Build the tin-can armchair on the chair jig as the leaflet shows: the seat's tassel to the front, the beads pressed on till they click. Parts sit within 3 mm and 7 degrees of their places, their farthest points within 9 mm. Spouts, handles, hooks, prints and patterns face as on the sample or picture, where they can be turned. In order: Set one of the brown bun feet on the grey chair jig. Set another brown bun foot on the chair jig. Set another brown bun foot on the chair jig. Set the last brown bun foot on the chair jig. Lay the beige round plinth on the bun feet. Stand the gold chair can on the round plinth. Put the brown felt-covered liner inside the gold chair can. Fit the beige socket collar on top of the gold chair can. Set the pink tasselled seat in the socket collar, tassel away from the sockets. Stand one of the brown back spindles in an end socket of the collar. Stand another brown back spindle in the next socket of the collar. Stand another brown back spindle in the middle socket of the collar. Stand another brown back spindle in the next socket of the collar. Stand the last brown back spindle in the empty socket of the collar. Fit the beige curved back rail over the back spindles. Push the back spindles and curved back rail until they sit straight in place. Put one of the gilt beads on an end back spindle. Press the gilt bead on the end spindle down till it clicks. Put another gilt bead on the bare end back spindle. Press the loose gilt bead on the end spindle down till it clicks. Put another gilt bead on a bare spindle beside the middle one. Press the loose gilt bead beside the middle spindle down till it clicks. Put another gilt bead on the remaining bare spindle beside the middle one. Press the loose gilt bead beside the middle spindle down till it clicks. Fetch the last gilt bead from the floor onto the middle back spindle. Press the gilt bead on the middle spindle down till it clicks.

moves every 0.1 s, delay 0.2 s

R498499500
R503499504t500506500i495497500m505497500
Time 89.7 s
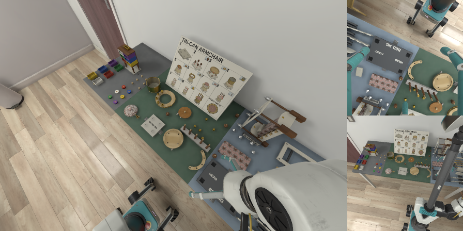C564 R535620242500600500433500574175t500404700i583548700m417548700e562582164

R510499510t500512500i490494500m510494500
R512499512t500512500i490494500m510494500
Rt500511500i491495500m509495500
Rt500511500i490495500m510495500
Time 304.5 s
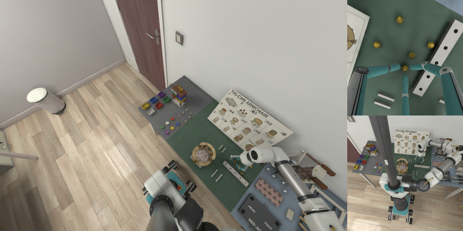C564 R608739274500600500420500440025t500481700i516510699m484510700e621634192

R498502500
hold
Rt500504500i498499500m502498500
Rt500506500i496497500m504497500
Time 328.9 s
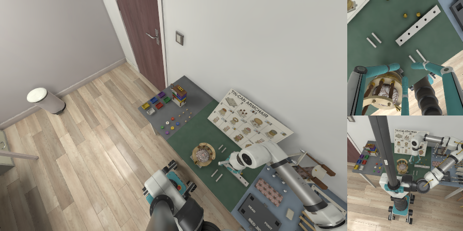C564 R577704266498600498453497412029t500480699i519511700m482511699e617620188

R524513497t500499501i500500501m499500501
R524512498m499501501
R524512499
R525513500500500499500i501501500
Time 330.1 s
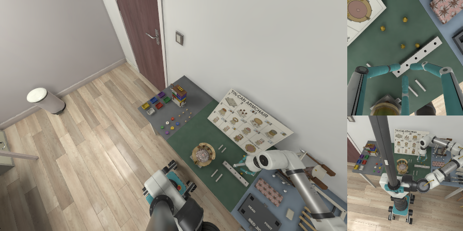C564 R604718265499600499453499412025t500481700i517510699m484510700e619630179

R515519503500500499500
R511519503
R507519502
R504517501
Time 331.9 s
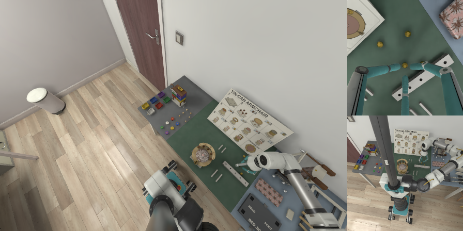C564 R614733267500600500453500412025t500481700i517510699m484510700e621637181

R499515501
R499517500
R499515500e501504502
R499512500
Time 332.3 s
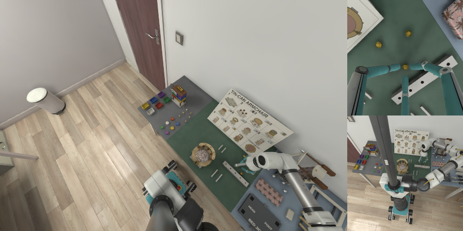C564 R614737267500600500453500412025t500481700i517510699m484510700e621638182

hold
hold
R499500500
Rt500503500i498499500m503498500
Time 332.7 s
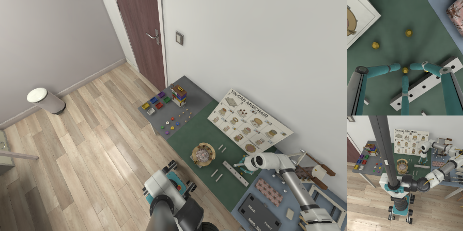C564 R614741267500600500453500412025t500481700i517510699m484510700e622640184

Rt500505500i496498500m505497500
Rt500505500
Rt500505500i496498500m505497500
Rt500505500i496498500
Ri496497500
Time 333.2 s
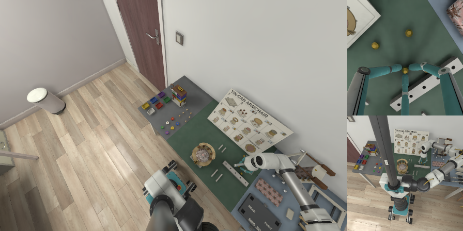C564 R614742267500600500453500412017t500485700i513508699m488507700e622640184

Rt500505498i494496498m507496497
Rt500510495i487492494m514491493
Rt500512494i484490492m517490492
Rt500513495
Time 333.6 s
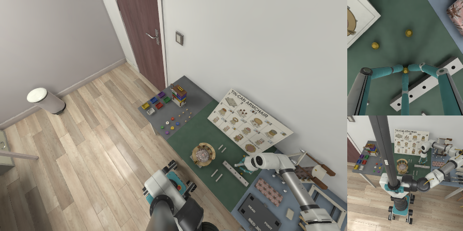C564 R614742267500600500453500412012t500488700i512507700m490506700e622640184

Rt500513495i483489492m517491492
hold
hold
R499490500
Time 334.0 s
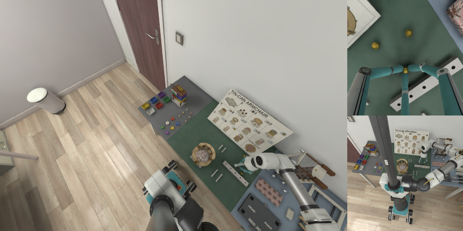C564 R614742267500600500453500412010t500489698i511507699m491505699e622640184

R497481500
R490466501
R481456502
R470450504
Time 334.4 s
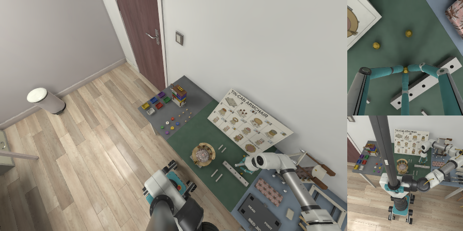C564 R614739267500600500453500412009t500489698i511507699m492505698e621639183

R461450505e495477502
R454453506e494474508
R451456506
R448458507t500513496i482489492m517491493
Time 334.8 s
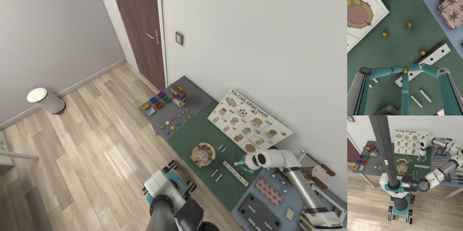C564 R606723268500600500453500412009t500489698i511507699m492505698e620632183

R446459507
R446459507
R446460507
R446461506
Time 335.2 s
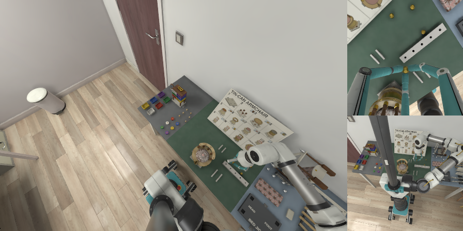C564 R588708271500600500453500412009t500489698i511507699m492505698e617622188

R447463507e486472523
R449469506e485473522
R453476506
R467491504
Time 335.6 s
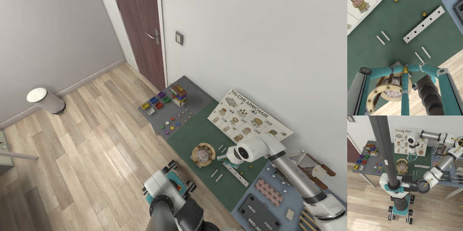C564 R570695273500600500453500412010t500489698i511507699m492505698e613613197

R482503502
R494507500i482488491
hold
hold
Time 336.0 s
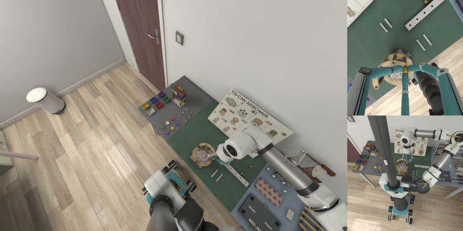C564 R558690274500600500453500412010t500489698i511507699m492505698e610606204

hold
hold
R498501501501500501500
R497503500503500501500
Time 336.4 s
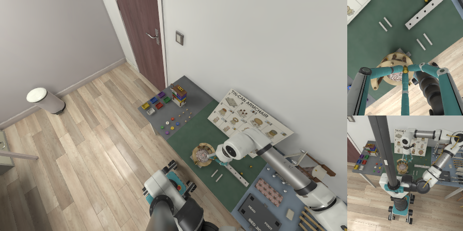C564 R558691274500600500453500412009t500489699i511506699m492505698e610607204

R497504500
R498503500
R498503500
R499503501
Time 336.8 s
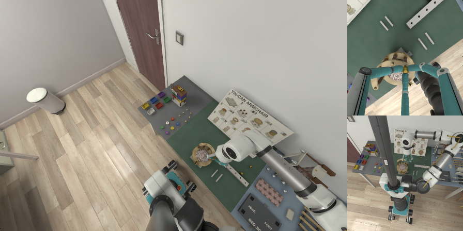C564 R557692275499600502453501412009t500489699i511506699m492505698e611608203

R499502500
R499502500
R498502500
R498502500
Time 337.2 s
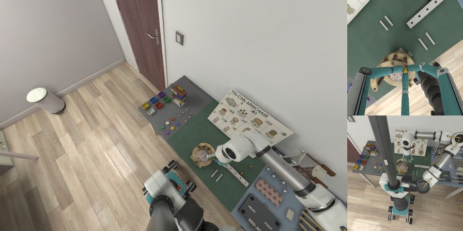C564 R557694275499600502453502412009t500489699i511506699m492505698e611609203

hold
hold
hold
R499500501500500501500m516491494
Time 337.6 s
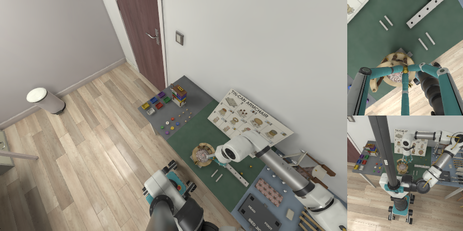C564 R557694275499600502453502412009t500489699i511506699m492505698e611609203

R500500502499500501500
R502501502499500502500
R503501502499500502500
R502501502499500502500
R502500502
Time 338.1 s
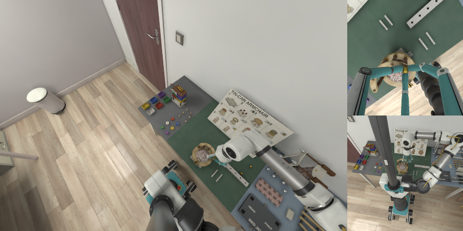C564 R558695275497600502453500412010t500489699i511506698m492505699e612610203

R500500502499500501500
hold
R499500500
hold
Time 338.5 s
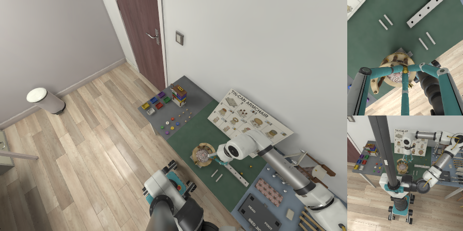C564 R559695276495600501453498412009t500489699i511506698m492505699e612611203

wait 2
R498499500t500510497i486491494m513494495
Rt500503499i495497498m504498498
Rt500499500i501500500m499500500
Rt500499500i501501500m499501500
Rt500498500i501501500m499501500
Rt500498500i502501500m498501500
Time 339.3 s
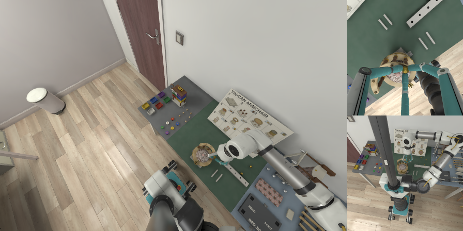C564 R559695276495600500453498412012t500488699i512507699m491505699e612611203

R499499500t500495500i504502500m495503500
Rm494503500
hold
hold
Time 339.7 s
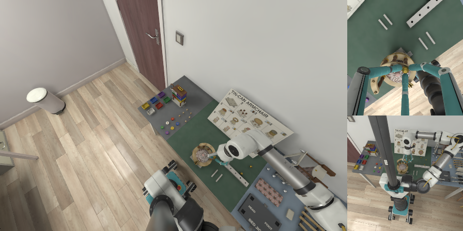C564 R559695275495600500453498412018t500484699i514509699m488507699e612611203

Rt500499501i500500501
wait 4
R498495500500500498500
R498490500500500497500
R498487500500500496500
